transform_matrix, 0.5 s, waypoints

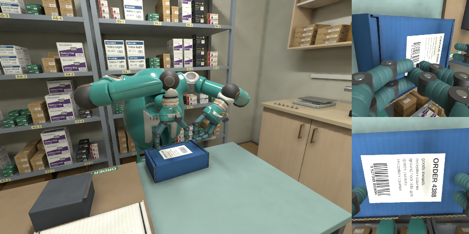R 468 -53 104, 4 0 -100, 5 -100 1, 103, tips 0 -60 146, 12 59 146, -12 59 146. L 468 49 110, 5 -71 -71, 0 -71 71, 0, tips 0 5 145, 12 -5 145, -12 -3 146. Base. Camera 1022 -242 392, -89 33 -30, 36 93 -3
right matrix: 0.998 0.048 0.045 0.468 0.049 -0.999 -0.004 -0.053 0.045 0.007 -0.999 0.104; gripper: 0.103; thumb: 0.000 -0.060 0.146; index: 0.012 0.059 0.146; middle: -0.012 0.059 0.146
left matrix: 0.999 -0.001 0.051 0.468 0.035 -0.708 -0.706 0.049 0.037 0.707 -0.707 0.110; gripper: 0.000; thumb: 0.000 0.005 0.145; index: 0.012 -0.005 0.145; middle: -0.012 -0.003 0.146
base: 0.000 0.000 0.000

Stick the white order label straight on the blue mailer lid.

right matrix: 0.996 0.058 0.074 0.468 0.055 -0.997 0.046 -0.058 0.077 -0.042 -0.996 0.132; thumb: 0.000 -0.060 0.145; index: 0.012 0.059 0.147
left matrix: 0.999 0.000 0.050 0.461 0.035 -0.708 -0.705 0.063 0.035 0.706 -0.707 0.115; gripper: 0.013; thumb: 0.000 0.021 0.147; index: 0.012 -0.022 0.147; middle: -0.012 -0.019 0.148
